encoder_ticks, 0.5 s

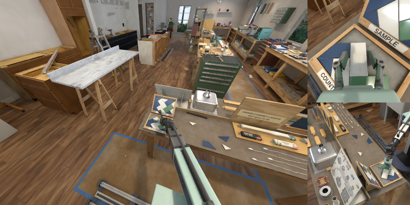R joints -25 72 76 70 32 -28 138, 697 367 847, 54 53 -65, 70 -71 1, 60. Torso joints 688. Base. Camera 35 196 1685, 71 23 -66, 31 -95 0
1762,2873,76,70,2412,1724,3617,60,688,0,0,2048

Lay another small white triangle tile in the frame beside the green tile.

1880,2908,51,45,2444,1584,3460,60,688,0,0,2048
